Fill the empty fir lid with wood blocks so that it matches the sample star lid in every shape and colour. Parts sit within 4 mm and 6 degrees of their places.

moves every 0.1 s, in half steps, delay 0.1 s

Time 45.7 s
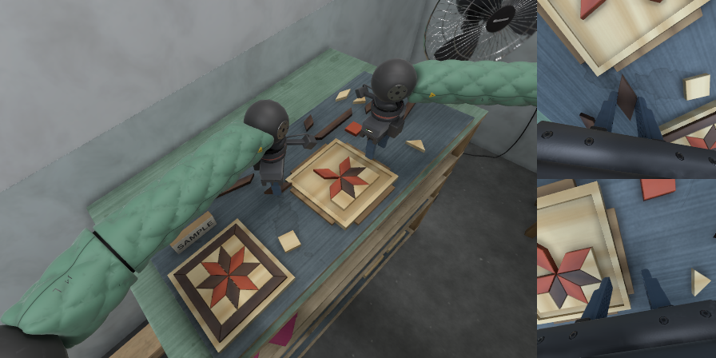C552 R559651383500600500575500567045e683607361 L492648357500600500491500400028e422581252

R593494529 L588496517
R589496527502498500500 L584498515502498500500
R579506524 L574506512e553504548
R563516520500498500500 L558512510e547510541
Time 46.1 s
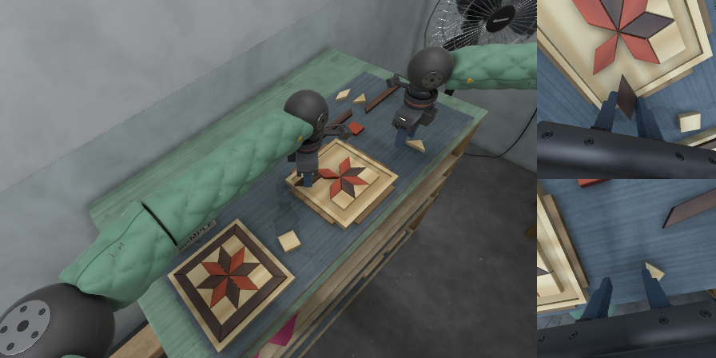C552 R579651390500600500573500568045e699589351 L511648362500600500493500400028e432581262

R542516513 L536512507
R520508505 L520510503
R508504498 L506506498500498500500
L502498498
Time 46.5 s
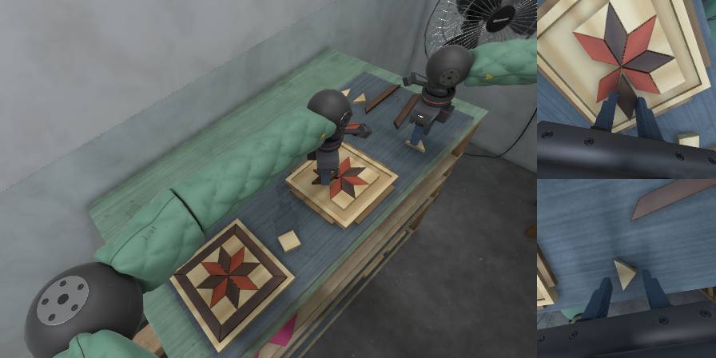C552 R589655393499600500573500568045e705581345 L521652364500600500493500400028e438582268

hold
hold
R500504498 L500506496
R498512498500500498500 L500516498
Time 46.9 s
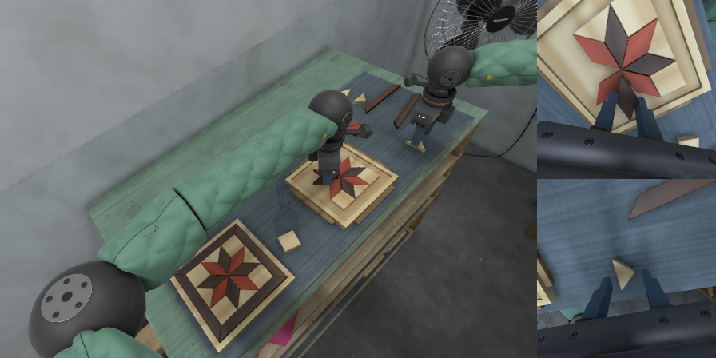C552 R589655393499600500573500568045e705581345 L521652364500600500493500400028e439583268

R498514498 L502514500498500498500
R500512498 L506506500
R500506496 L506502498
R500502496 L502502496
